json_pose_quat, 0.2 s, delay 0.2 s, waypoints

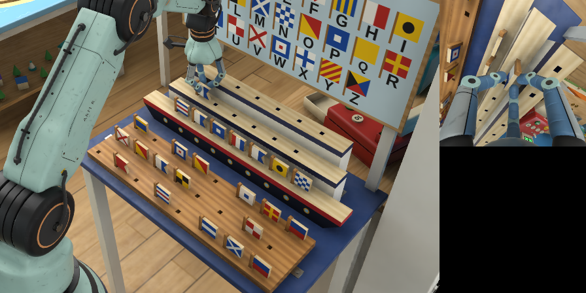R 568 160 910, 4 0 -100, 100 0 4, 19, tips 0 -21 145, 12 9 144, -12 10 144. Base. Camera -236 -592 1733, 55 47 -69, 67 -74 2
{"arm": {"position": [0.568, 0.160, 0.910], "rotation": [0.015, 0.707, 0.707, 0.015], "gripper": 0.019, "thumb": [0.000, -0.021, 0.145], "index": [0.012, 0.009, 0.144], "middle": [-0.012, 0.010, 0.144]}, "base": [0.000, 0.000, 0.000]}

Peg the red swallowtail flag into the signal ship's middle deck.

{"arm": {"position": [0.558, 0.161, 0.931], "rotation": [0.012, 0.712, 0.702, 0.016], "gripper": 0.035, "thumb": [0.000, -0.025, 0.146], "index": [0.022, 0.013, 0.146], "middle": [-0.022, 0.013, 0.146]}}
